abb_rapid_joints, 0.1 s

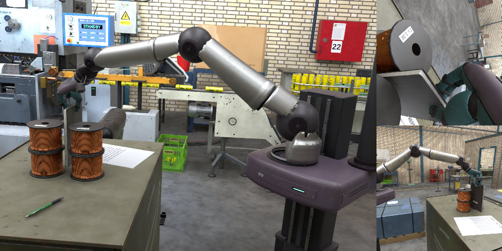R joints 56 58 -15 44 -3 34 -22, 383 -706 1267, -36 -35 -87, 71 -71 0, 8, tips 15 35 124, 24 58 126, 7 58 125, -10 43 56, -22 42 51. Torso joints 922. Camera 932 505 1564, -65 -71 -26, -74 67 6
MoveAbsJ [55.8,57.9,-14.7,44.5,-3.4,34.1,-21.8], vmax, fine, tool0;
g_MoveTo 7.6;
Set_thumb [15.1,35.1,124.3];
Set_index [23.5,57.7,125.8];
Set_middle [6.6,57.7,125.4];
Set_ring [-10.1,43.2,55.7];
Set_little [-22.0,42.0,51.1];
Set_torso [922.3];

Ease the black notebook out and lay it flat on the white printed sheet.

MoveAbsJ [62.7,60.4,-11.3,39.2,-1.5,34.2,-27.5], vmax, fine, tool0;
g_MoveTo 0.0;
Set_thumb [17.8,56.5,115.8];
Set_index [21.9,45.8,121.8];
Set_middle [5.7,47.0,120.4];
Set_ring [-10.2,43.5,55.4];
Set_little [-21.6,42.0,51.3];
